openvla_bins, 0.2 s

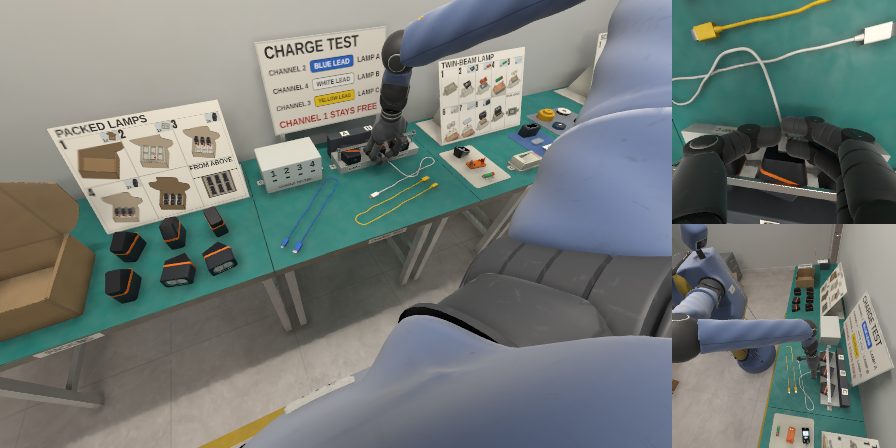R 172 -235 932, 5 49 87, -92 35 -15, 1, tips 0 -15 159, 15 6 159, -15 13 160. Base. Camera 617, 0 -64 -77

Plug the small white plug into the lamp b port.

126 125 130 128 128 128 0 128 128 128 128 128 128 128 128 128 128 128 128
